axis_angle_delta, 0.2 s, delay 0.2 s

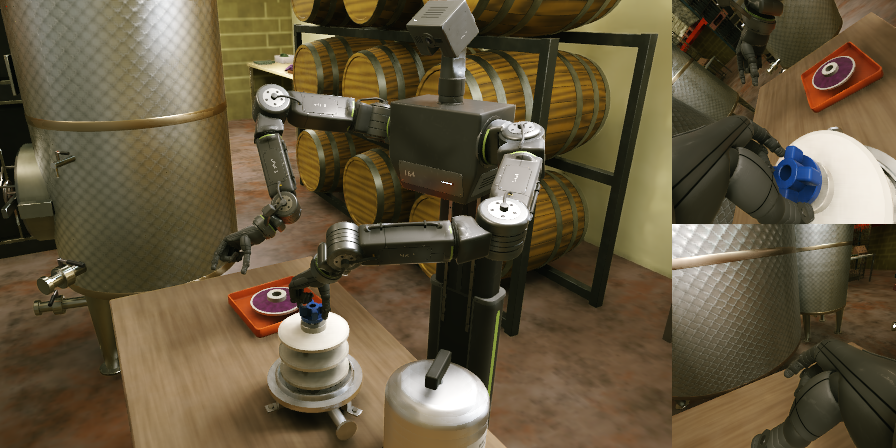R 597 -231 234, 65 34 -68, 46 -89 0, 45, tips 12 0 105, 12 78 106, 5 37 62, -8 34 55, -18 32 50. L 573 33 222, 1 -1 -100, -9 100 -1, 37, tips 13 -5 104, 12 -73 106, 5 -36 63, -9 -34 55, -18 -33 50. Camera 1203 744 802, -65 -66 -38, -71 71 -1

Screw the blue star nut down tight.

right position: 0.0 0.0 0.0; thumb: 0.0 0.0 0.0; index: 0.0 0.1 0.0; middle: 0.0 0.0 0.0; ring: 0.0 0.0 0.0; little: 0.0 0.0 0.0
left position: 2.2 -1.9 0.2; rotation: 0.01 0.07 1.00 1.0; gripper: 3.7; thumb: 0.0 0.0 0.0; index: 0.0 0.0 0.0; middle: 0.0 0.0 0.0; ring: 0.0 0.0 -0.1; little: 0.0 0.0 0.0
